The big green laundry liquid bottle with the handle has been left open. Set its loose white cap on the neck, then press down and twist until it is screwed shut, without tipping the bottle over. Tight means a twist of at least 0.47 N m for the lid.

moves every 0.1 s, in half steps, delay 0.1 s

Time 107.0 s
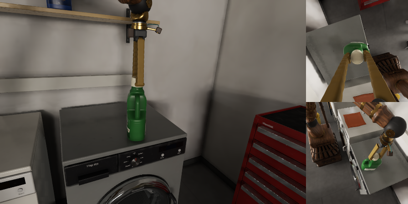C520 R485551451500600500528500404056

R500516498500552500500
R500522498498558502500
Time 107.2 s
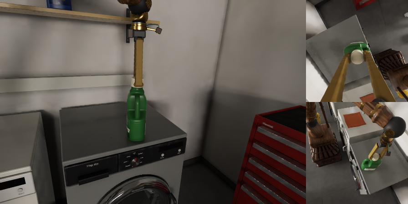C520 R485551450501600501509501400056

R500528498498558502500
R500532500500558502500
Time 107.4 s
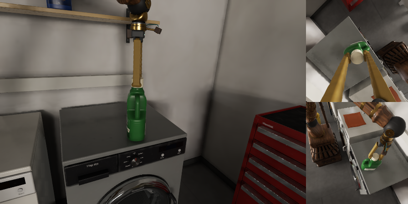C520 R485551450501600500487500401056

R502536500500560502500
R502538500500560504500
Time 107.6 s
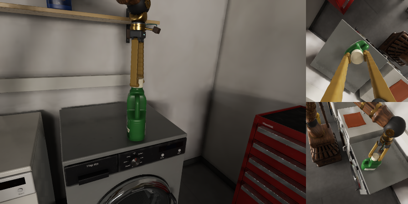C520 R485551450501600500465500407056

R502540500500560504500
R502540500500560502500
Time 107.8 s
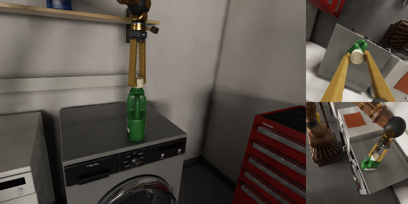C520 R485551450501600500444500417056

R502542500500558502500
R502542500500558502500
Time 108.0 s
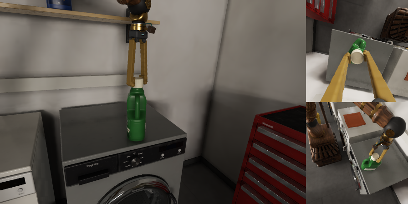C520 R485551450501600500427500431056

R504542500500560502500
R504542502500560502500
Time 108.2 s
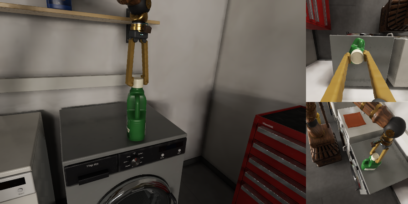C520 R485551450500600500414500450056

R502542502500560500500
R502542500500560500500
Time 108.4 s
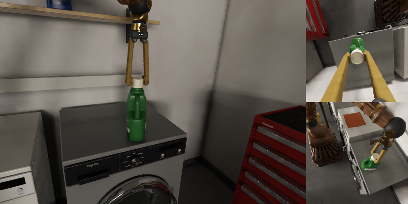C520 R485551450500600500404500470056

R502542500500558500500
R504542502500558500500
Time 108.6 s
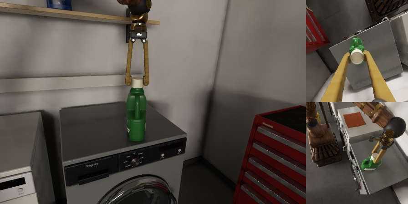C520 R485551450500600500400500492056

R504542502500560500500
R504542500500560500500
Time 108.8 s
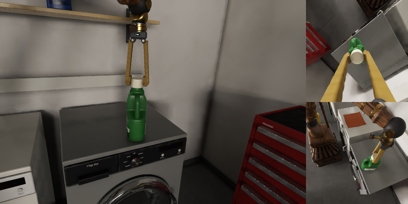C520 R485551450500600500401500515056

R502542500500560500500
R504542502500560500500
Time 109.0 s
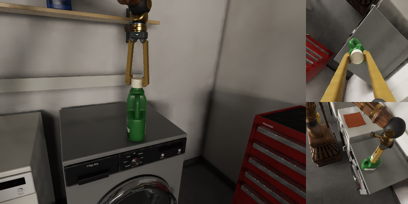C520 R485551450500600500407500537056

R504542502500560500500
R504544500500560500500
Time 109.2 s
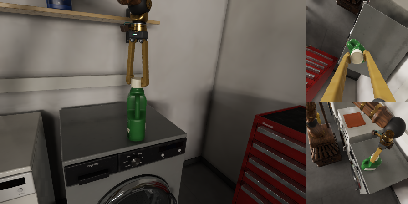C520 R485551450500600500418500557057

R502542500498558500500
R502542500498558500500
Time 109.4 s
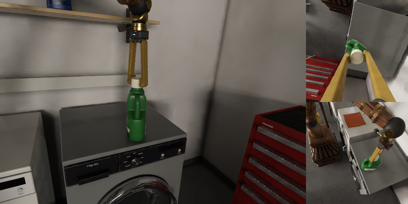C520 R485551450500600500433500574056

R502544500500560500500
R504542500498560500500
